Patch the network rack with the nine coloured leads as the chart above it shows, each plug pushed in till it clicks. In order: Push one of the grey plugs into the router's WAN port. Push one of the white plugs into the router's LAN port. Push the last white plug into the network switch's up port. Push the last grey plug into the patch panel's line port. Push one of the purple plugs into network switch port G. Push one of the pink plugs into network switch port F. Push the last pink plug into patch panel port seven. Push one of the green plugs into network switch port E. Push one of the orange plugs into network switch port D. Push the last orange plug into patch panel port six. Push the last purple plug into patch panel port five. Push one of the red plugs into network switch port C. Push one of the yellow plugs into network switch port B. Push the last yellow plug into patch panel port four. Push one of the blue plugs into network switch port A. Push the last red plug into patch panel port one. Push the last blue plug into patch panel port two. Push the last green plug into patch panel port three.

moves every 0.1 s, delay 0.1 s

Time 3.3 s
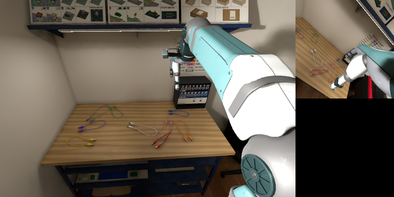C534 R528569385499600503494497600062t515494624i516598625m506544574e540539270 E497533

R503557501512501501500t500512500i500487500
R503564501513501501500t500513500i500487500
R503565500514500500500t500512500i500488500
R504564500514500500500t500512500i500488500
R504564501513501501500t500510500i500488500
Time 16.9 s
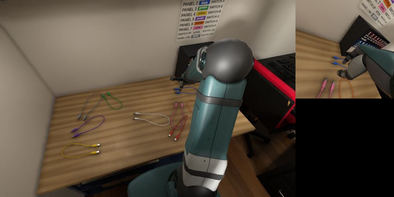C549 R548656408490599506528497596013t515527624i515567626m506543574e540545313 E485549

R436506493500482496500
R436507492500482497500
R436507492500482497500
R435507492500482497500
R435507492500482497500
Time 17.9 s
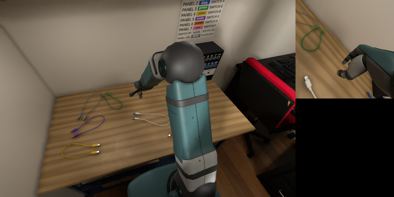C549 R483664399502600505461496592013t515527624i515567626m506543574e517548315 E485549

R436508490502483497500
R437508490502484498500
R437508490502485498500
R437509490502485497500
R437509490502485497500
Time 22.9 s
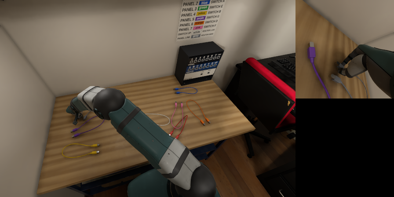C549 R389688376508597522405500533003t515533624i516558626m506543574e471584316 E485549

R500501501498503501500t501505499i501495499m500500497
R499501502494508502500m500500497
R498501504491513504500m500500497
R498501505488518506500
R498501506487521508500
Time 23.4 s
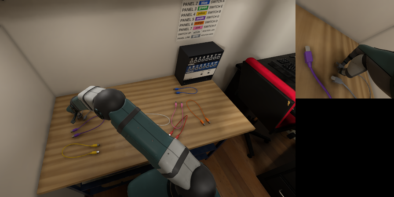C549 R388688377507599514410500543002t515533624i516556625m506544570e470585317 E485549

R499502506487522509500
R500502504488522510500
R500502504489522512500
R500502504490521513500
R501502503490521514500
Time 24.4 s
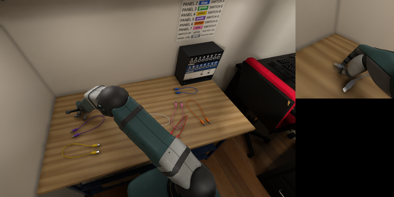C549 R386688379456589485467500594002t515533624i516557626m506544569e473584319 E485549

R501505501496514522500
R501505501497513523500
R500505501497511523500
R500505501498508521500
R500504501499506517500
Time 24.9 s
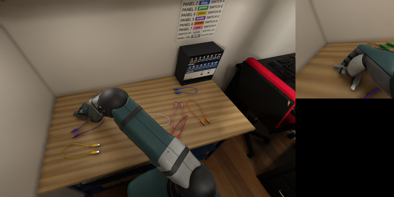C549 R386689380422562494492500600002t516534624i516557626m506544569e472588321 E485549

R500503501500503512500
hold
hold
R500500501500500500500
hold
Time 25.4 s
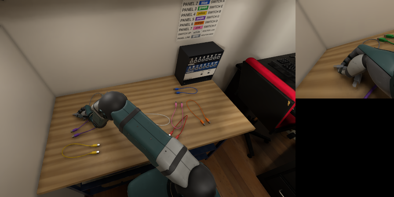C549 R385689380412548498498500600002t517533624i516557626m506544569e470593322 E485549

Rt500508498i501493498m500500499
Rt500513496i502488496m500500498
R500493500t500514496i502487495m500500497
R500479499t500515495m500500497
R500461497t500510497i501491497m500500497
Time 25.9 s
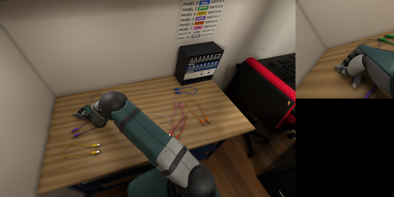C549 R385688380412548498498500600001t516534624i517556626m506544567e471592321 E485549

R500445495t500507498i500494498m500501498
R500436493500499500500
R500433491t500508498i501492497
R500433490500499500500t501509498i502491497
R500434490500499500500t501511497i502489496m500500499
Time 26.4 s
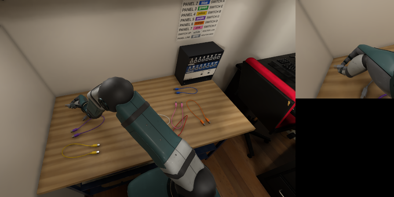C549 R386659377412548498497500600001t516534624i516557626m506545564e479570314 E485549

R500435490500499500500t501512496i502488496
R500434489500498500500t501508498i501492498
R502434490502498499500t501506498i501494498
R505434491505498498500t500506498m500500501
R512435493510497497500
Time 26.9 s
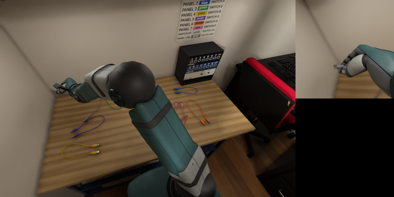C549 R387623372412548496495499600001t516534624i516557626m506545563e493550301 E485549

R520438496517496495500
R528449500524495492500m500500501
R535465505530496490500
R544478505529498488500t501508498i501492497
R554485503524500485500t501509498i501491497m500500499
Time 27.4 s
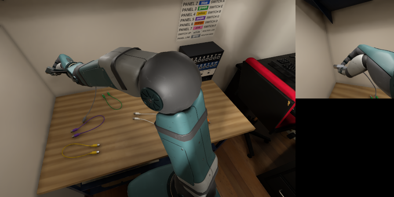C549 R400593372419557509485464592002t516534624i516557626m506545565e509539290 E485549

R562489500517502484500t501511497i501489496
R565492499511504484500t501512496i502488496m500500498
R565495500506505484500t501513496i502487496
R564496502503506484500t501514495i502487495
R565496505500507484500
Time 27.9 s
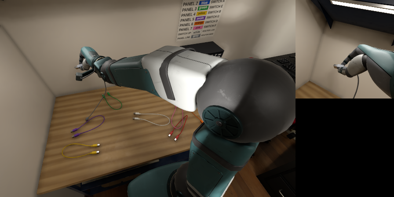C549 R433588373439572532475444579001t516534624i516556626m506545563e529533275 E485549

R565496508498508484500
R565497512496509485500t501513496
R565498516494510486500
R566498518493511487500
R567498518492512488500
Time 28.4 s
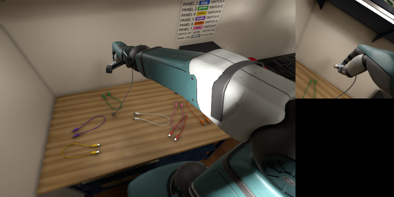C549 R468587377466587536473454584001t516534624i516556625m506545563e539533260 E485549

R553498514494509491500
R527499507497505496500
R510500503
Rt500512496i502489496
Rt500508498i501493498
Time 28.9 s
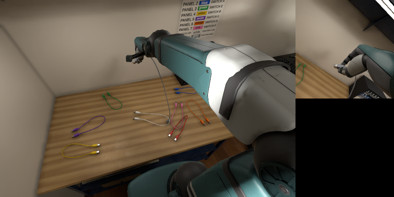C549 R489586382481593532478464591001t516534624i516556625m506545563e538534258 E485549

Rt500506498i501494498m500500501
hold
R501500501m500500502
hold
hold
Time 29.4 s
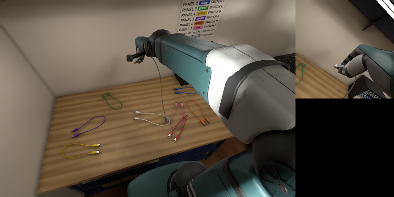C549 R490586382481593532479464591002t516534624i516556625m507545564e538534258 E485549

hold
R528499502497505496500
R556498505494510493500
R566498504492512493500t500508498i501492498
R567500503492512493500t500510498i501491497m500500499
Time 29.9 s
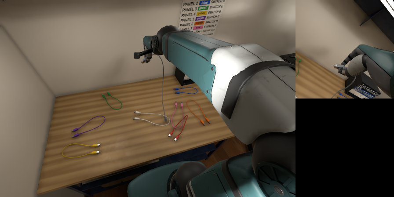C549 R502586383488595529484469594002t516534624i516556625m507545565e537534256 E485549

R569501500493512493500t500511497i502490496
R570502497493512494500t500512497i502488496m500500498
R571503494494513495500t501513496i502487496
R571505492494513495500t501514495i502487495
R571508489495512495500
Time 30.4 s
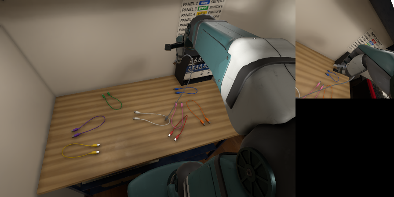C549 R537587382503598517503482598001t515534625i516556626m507545563e533534256 E485549

R570510487497512495500
R569513487499512494500
R569518490502512494500
R565526497506510492500
R559535505511508489500
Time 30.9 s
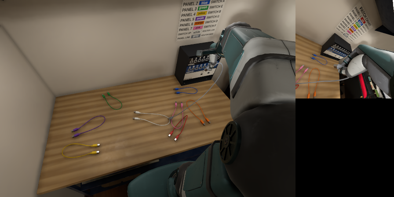C549 R572593377514598512524485596001t515535624i516556625m507545563e530533260 E485549

R547543516519505487500
R535548526524503485500
R527551533527501484500
R523551537527500484500
R521551538526500485500
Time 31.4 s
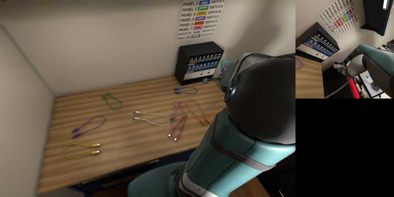C549 R596616389537583542524447581001t515535624i516556625m507545563e539533280 E485549

R520551539524500487500
R520551541521500489500
R520550542518500490500
R520549542512500493500
R520547544507499496500
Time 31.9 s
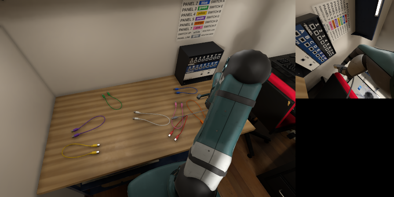C549 R608641412552549570509416553001t515535624i516556625m507545563e563559324 E485549

R518541549507499496500
R516535553509498495500
R511527553510498495500
R505520549509497496500
R499515539507497497500
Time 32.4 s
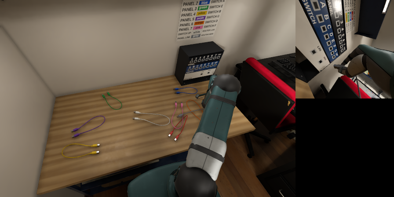C549 R618661439554534577501408540001t515535624i516556625m507545563e571594342 E485549

R495510528505498498500
R496505515
hold
R498500501500500500500t501511497i502489496
R498500500t500507498i501493498
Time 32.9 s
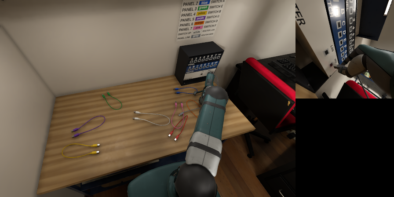C549 R618666452553526581497406533001t515535624i516556625m507545563e570611346 E485549

Rt501506498i501494498m500500501
hold
Rm500500502
hold
R500500501500500500500
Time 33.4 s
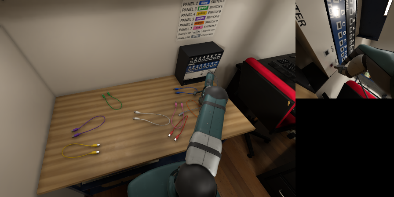C549 R617666452552526581496406533002t516534624i516556626m507545564e570610346 E485549

R499501503
R498501505500499501500
R498501505
R499501505
R499500504
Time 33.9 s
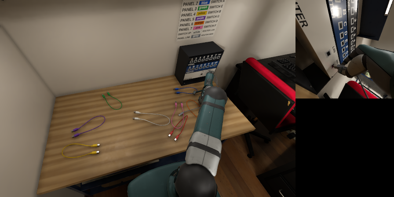C549 R617666454551527581497406533002t516534624i516556626m507545565e569612347 E485549

R500499504
R500499503
R501499503501500500500
R502499503t501508498i501492497
R502499503t502509498i502491497m500500499
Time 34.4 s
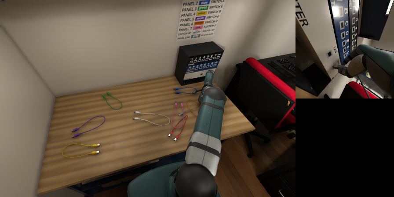C549 R617666456551526582497405532002t515534624i516556625m507545565e569613347 E485549

R502498502t502511497i502490496
R502499502t503512497i502489496m500500498
R501501502t503514496i501488496
R500503501499500500500i502487496
R499504501499500501500t504514496i502487495
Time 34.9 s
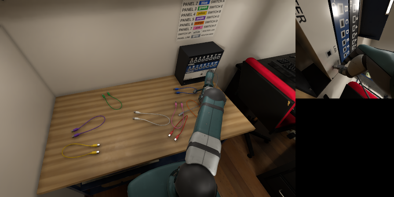C549 R618665456551526582497405532001t514534624i516556625m507545563e569614347 E485549

R499504501498500501500
R499505502498500501500i502486495
R499506503498500501500
R499507503498500501500
R499507503497500501500
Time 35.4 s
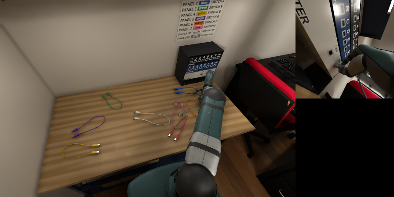C549 R618667457551529581498406534000t514536624i516557626m507545563e569614347 E485549

R499507503497500501500
R499507503498500501500
R498508503498499502500
R498507504
R498506504498500500500
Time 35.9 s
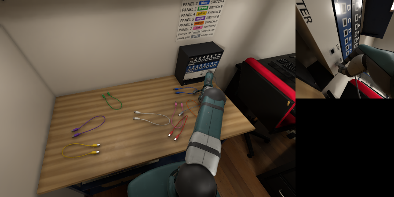C549 R617669457550532580500407537001t516535624i516558626m507545563e569614348 E485549

R498506504498500500500
hold
R500501501500500500500
hold
hold
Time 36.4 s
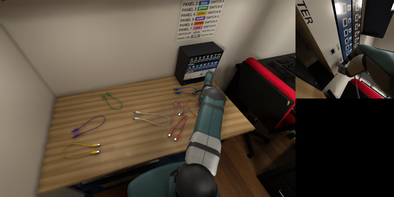C549 R617669456550532580499407537001t517535624i516558626m507545563e569613347 E485549

R499502502
hold
Rt500513496
hold
R499502501
R500502499
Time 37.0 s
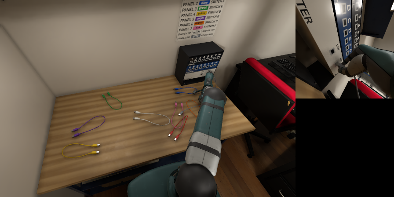C549 R617669456551532580499407537001t516535624i516557626m507545563e569613347 E485549

R500501496500500500500
R500499494501500499500
R500497494502500499500t500510497i503487495
R500496496502500499500t500506498i501491497
R500496497502500499500t500505498i501492497
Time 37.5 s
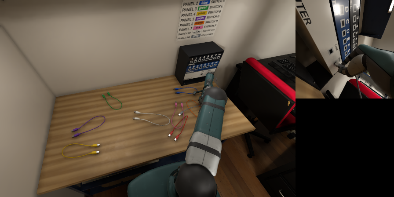C549 R617668454551530581499407536001t516535624i516557626m507545563e570612347 E485549

R500497498502500499500m500500501
R500498499i501493498m500500502
hold
hold
hold
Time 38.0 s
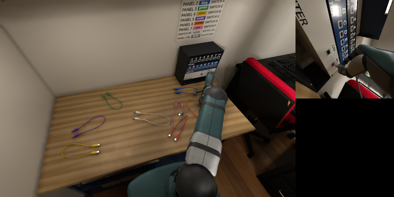C549 R617667453552527581498406533002t515534624i516557626m507545564e570612347 E485549

hold
hold
R499500499
hold
R499499499
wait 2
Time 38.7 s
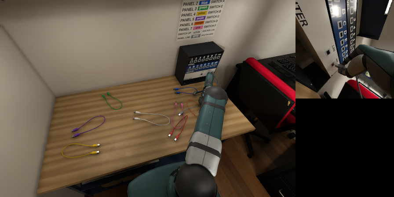C549 R617667453552527581498406533002t515534624i516557626m507545565e570611347 E485549

hold
R499501502499500499500
R499502504498501498500
R499502505497501497500
R498502505497501497500
R499501504
